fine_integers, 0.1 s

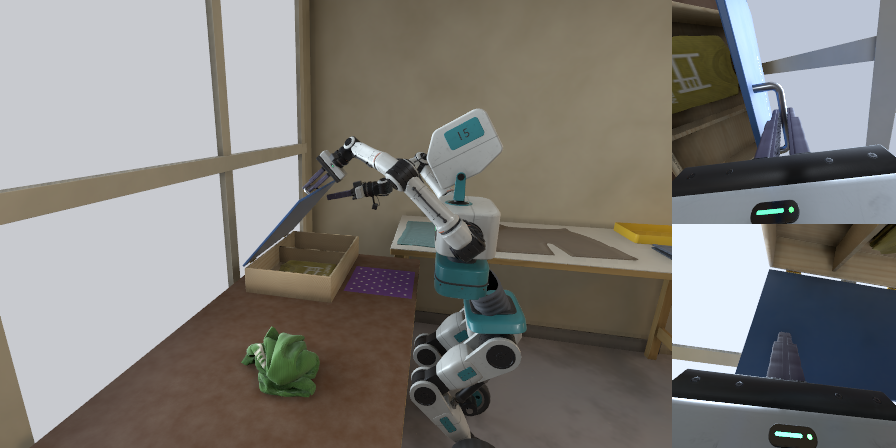R 622 -149 298, 97 -1 -24, 0 100 0, 0. L 666 35 366, 74 0 -68, 68 -1 74, 12. Base. Camera 181 1442 631, 24 -93 -27, -97 -25 0
62201,-14944,29826,8,18117,-68,0,66628,3464,36557,17392,17217,7613,1175,0,0,0

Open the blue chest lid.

62355,-14936,29966,26,17838,-35,0,66731,3480,36612,17279,17260,7684,805,-19,-2,0
